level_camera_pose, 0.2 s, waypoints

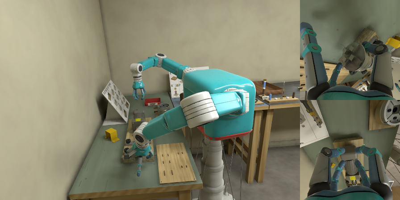R -112 433 1292, 1 100 0, 62 0 -78, 38, tips 0 -26 123, 26 0 123, 0 26 123, -26 0 123. L -98 569 784, -20 86 46, -98 -21 -3, 70, tips 0 45 123, 95 0 110, 0 -37 123, -97 0 108. Base. Camera 634, -3 33 94, 100 8 0
R472608573501600500562500422038t500500500i500500500m500500500r500500500 L475642446480586546402479497070t500500500i500500500m500500500r500500500 B500500500

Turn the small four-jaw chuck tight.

L479636446481587546402479498057t500493500i502500498m500498500
